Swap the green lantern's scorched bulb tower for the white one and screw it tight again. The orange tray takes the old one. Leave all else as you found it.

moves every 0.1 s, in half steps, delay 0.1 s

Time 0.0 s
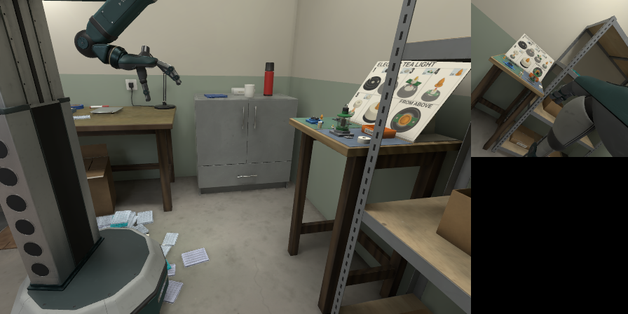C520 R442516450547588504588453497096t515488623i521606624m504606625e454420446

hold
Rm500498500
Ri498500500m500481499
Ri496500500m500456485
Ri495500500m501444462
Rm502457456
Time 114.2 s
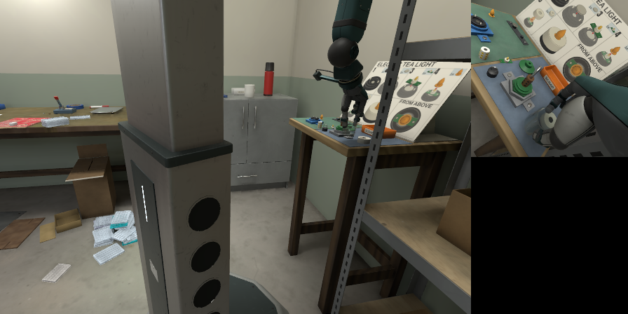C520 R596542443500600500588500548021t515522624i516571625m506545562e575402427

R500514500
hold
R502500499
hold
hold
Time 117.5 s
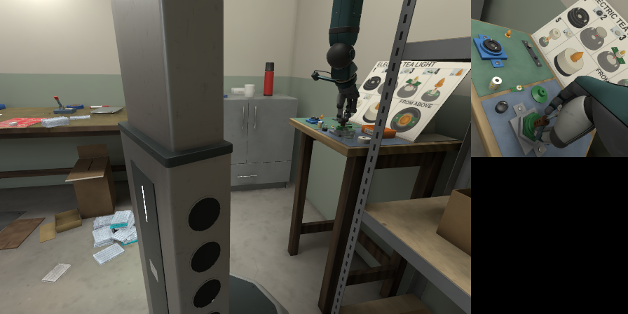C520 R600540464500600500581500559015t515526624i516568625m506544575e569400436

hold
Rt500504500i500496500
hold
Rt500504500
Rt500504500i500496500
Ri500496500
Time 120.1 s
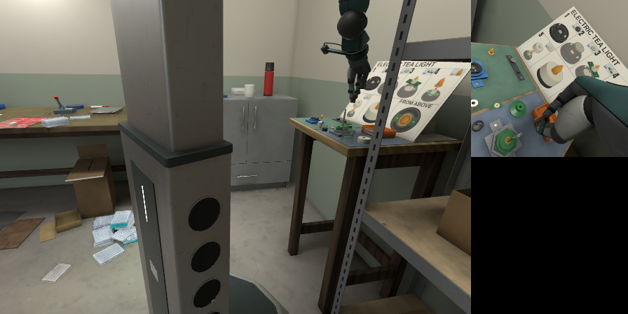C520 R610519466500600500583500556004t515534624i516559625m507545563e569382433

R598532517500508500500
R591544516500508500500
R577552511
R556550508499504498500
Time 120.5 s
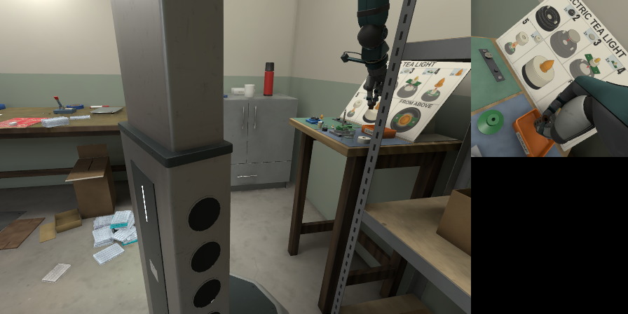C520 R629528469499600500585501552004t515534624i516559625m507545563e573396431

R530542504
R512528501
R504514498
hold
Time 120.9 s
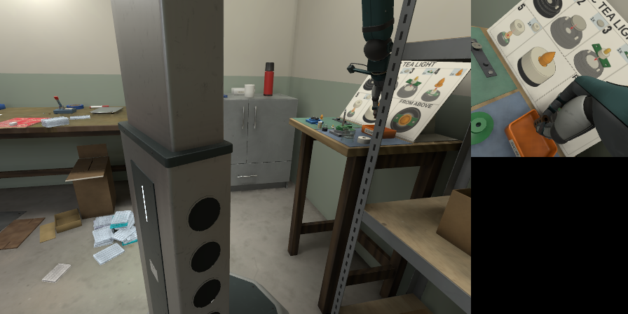C520 R633534470500600500586501552004t515534624i516559625m507545563e573405430

hold
hold
R498516501
R497534499
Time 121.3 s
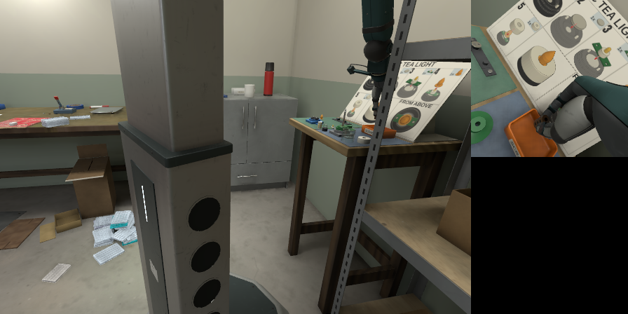C520 R633537470500600500586500552004t515534624i516559625m507545563e573406430

R497550499
R500552500
R500542500
R500528500
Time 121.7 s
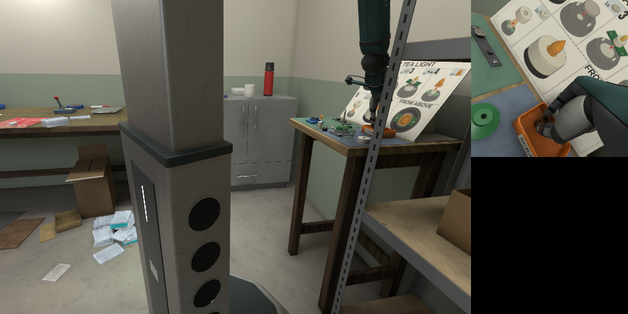C520 R633546470499600499586501552004t515534624i516559625m507545563e572417429

R500514500
Rt502510498
hold
hold
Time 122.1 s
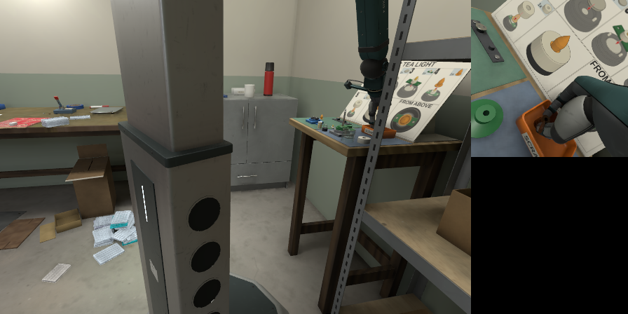C520 R633547470500600500586500552004t516533625i516559625m507545563e572419429

R500500500500500500500t501508498i501493498
Rt500503499i500498499
Rt500499500i500501500
Rt500497500i500503500
Rt500495500i500505500
Rt500494500i500506500m500499505
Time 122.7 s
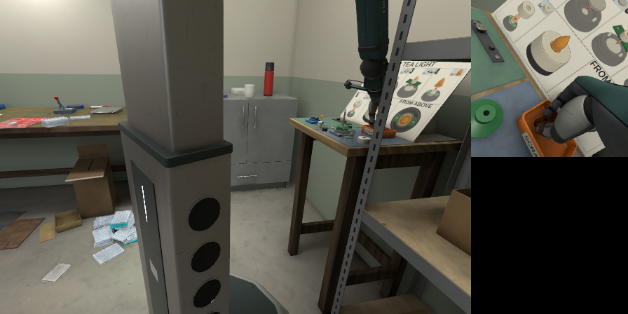C520 R633547470500600500586500552007t515531625i516561625m507545563e572419429

Rt500496500m500499504
Rm500499507
R500498500t500499500i500502500m500500503
R500486500m500498505
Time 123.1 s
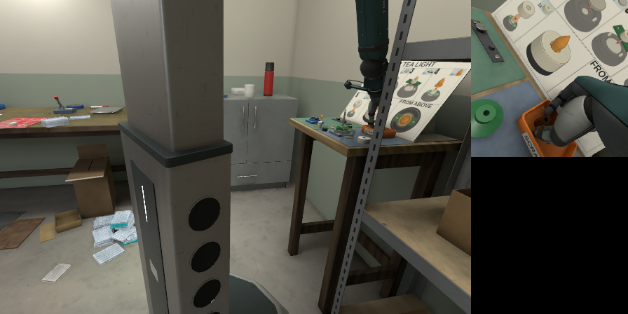C520 R633547470500600500586500552014t515527625i516567625m507544568e572419429

R496472502m500499504
R482462508500498500500
R461460515500494500500m499500502
R435460527500490500500m499501502
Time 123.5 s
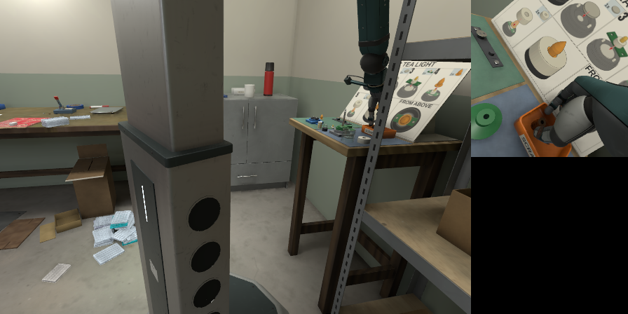C520 R630541471500600500585500553014t515526625i516568625m507543573e572409431

R415464536500486500500
R408474539500484500500m500501501
R404482541498482501500
R403490542498482501500
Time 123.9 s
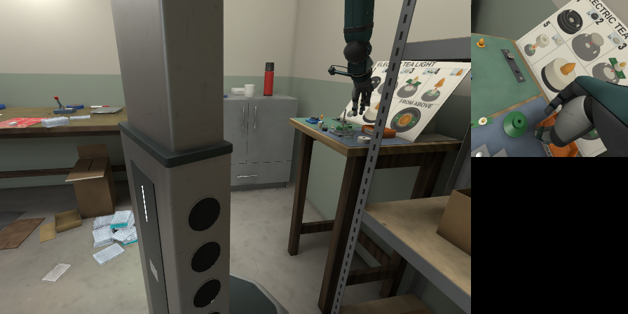C520 R613535478501600500579499561015t515526625i516568625m506544574e567399439

R401496543500482500500
R406508540500482500500
R421516534500484500500
R445524525499490503500
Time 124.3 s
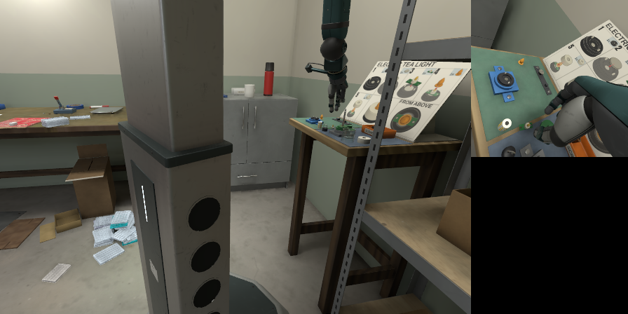C520 R593535486501600500570499571015t515526625i516568625m506544574e559397447

R471526513499494503500
R487518506
hold
hold
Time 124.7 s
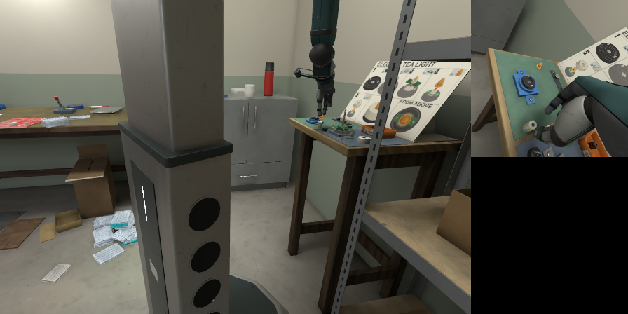C520 R588539488500600500567500574015t515526625i516568625m506544574e557400449

hold
R498512501
R498526501
R498536501
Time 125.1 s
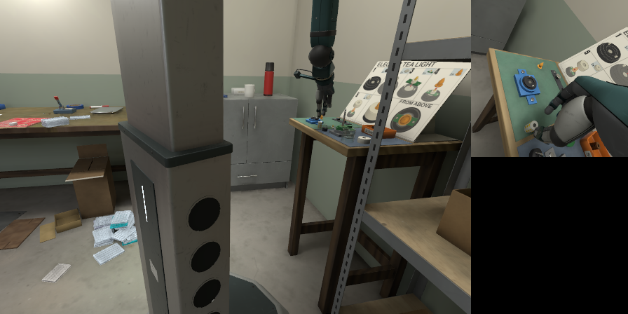C520 R587542488500600499567501574015t515526625i516568625m506544574e557403449

R500536500
R500530500
R500520500
R500510500
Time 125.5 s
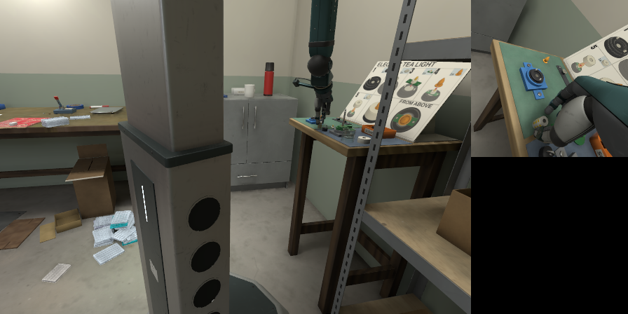C520 R587548488500600499567501574015t515526625i516568625m506544574e557409449

hold
hold
Rt500506500i500495500
hold
Rt500506500i500495500
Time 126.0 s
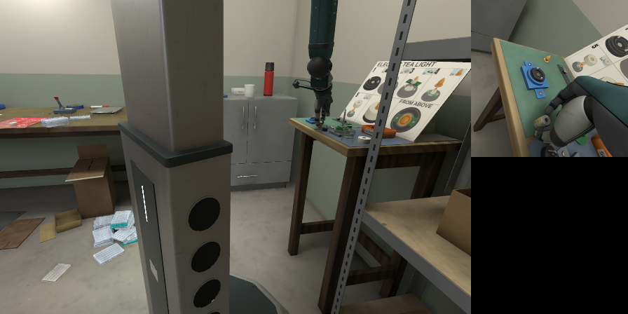C520 R587548488500600500567501574009t515530625i516565626m506544574e557410449

Rt500505500i500495500
Rt500505500i500495500
Rt500505500i500494500
Rt500503499i500497499
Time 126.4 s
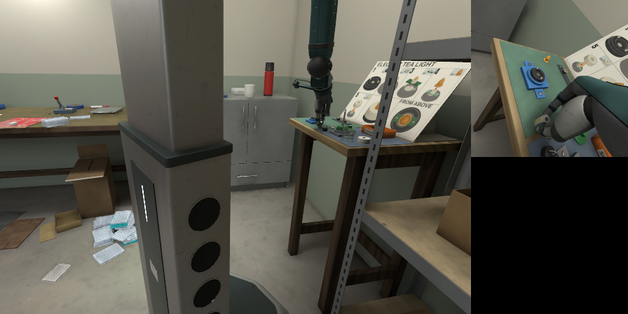C520 R587548488500600500567500574004t515534625i516562626m506544574e557410449

Rt501506497i501493497m500500498
Rt501510496i502490496m500500497
Rt501511496
R500498500m500500497
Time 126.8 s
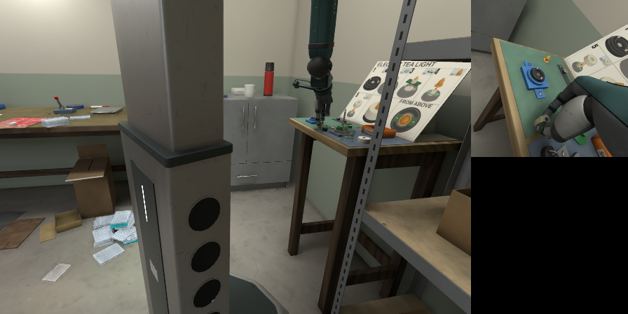C520 R587548488500600500567501574003t515534624i516560625m506544572e557410449

R500484500m500500497
R501466497m500500497
R506444489500502500500m500500497
R512428477500506500500
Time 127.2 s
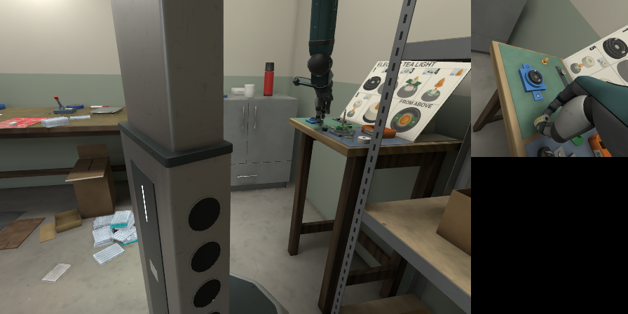C520 R588542487500600500567500574002t516535624i516560625m506544568e558403449

R521422460500510500500m500500497
R529426443500512500500
R535436432500516500500i501490497m500500497
R539446425500518500500
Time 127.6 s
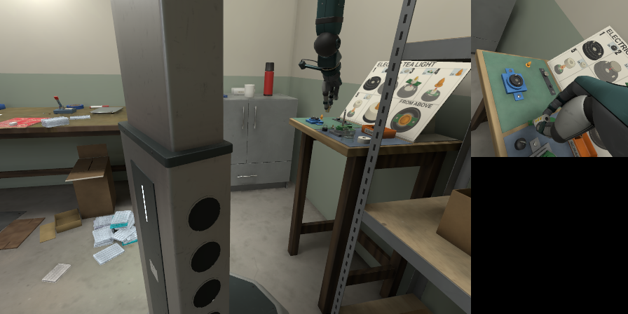C520 R593526477500600500574499567002t516535624i516560625m506544565e562387443

R536464429498516501500
R530482440498514501500m500501498
R520502462
R511514480500504500500
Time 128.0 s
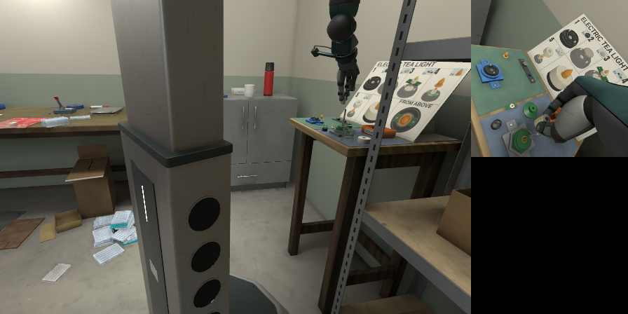C520 R599521465500600500580500560003t516535624i516561625m506545563e567382436

R505512491500502500500
hold
hold
hold
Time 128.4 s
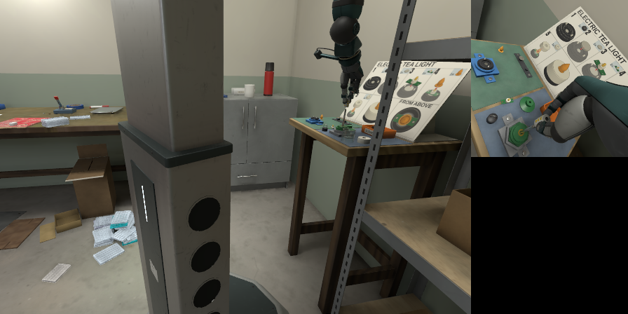C520 R600523464500600500581500559003t516535624i516561625m506545563e567383436

hold
R502502499
R501504497
R499506498
R500508500
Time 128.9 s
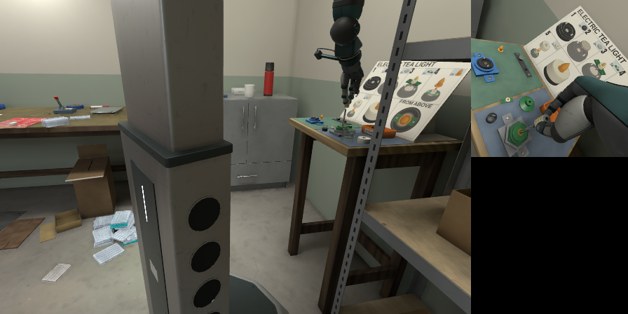C520 R600524464500600500581500559003t516535624i516561625m506545563e568384435

R500512500
R500512500
R500512500
R500510500
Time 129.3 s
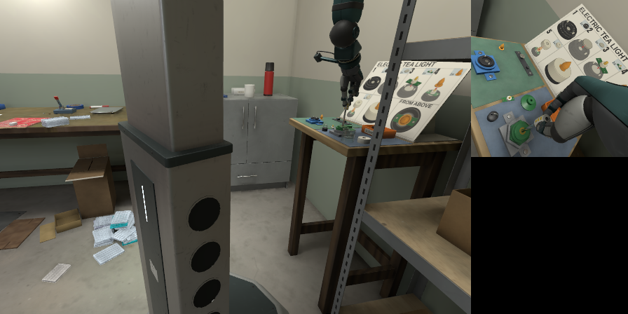C520 R600526464500600500581500559003t516535624i516561625m506545563e568386436

hold
hold
hold
R499514498
